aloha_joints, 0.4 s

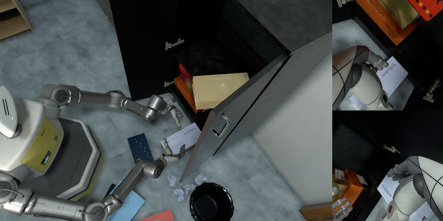R joints 66 13 -81 68 42 -16 132, 707 254 288, -16 94 -29, 90 2 -43, 104, tips 9 -10 133, 25 113 135, 6 112 135, -11 113 131. L joints 27 32 -7 106 21 -98 143, 708 391 329, 72 -38 -58, 12 -76 64, 104, tips 9 10 133, 25 -111 135, 7 -113 136, -11 -113 132. Torso joints 111. Camera 735 -185 1608, -9 43 -90, 97 25 2
[0.474, 0.566, -0.126, 1.842, 0.360, -1.712, 2.502, 1.00, 0.009, 0.010, 0.133, 0.025, -0.111, 0.135, 0.007, -0.113, 0.136, -0.011, -0.113, 0.132, 1.154, 0.218, -1.407, 1.187, 0.726, -0.281, 2.302, 1.00, 0.009, -0.010, 0.133, 0.025, 0.113, 0.135, 0.006, 0.112, 0.135, -0.011, 0.113, 0.131, 0.111]

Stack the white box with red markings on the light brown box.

[0.398, 0.492, -0.220, 1.849, 0.150, -1.684, 2.611, 1.00, 0.008, 0.009, 0.133, 0.025, -0.112, 0.136, 0.006, -0.112, 0.136, -0.011, -0.113, 0.132, 1.234, 0.212, -1.511, 1.152, 0.876, -0.312, 2.265, 1.00, 0.009, -0.010, 0.133, 0.025, 0.112, 0.135, 0.006, 0.112, 0.135, -0.011, 0.113, 0.131, 0.111]
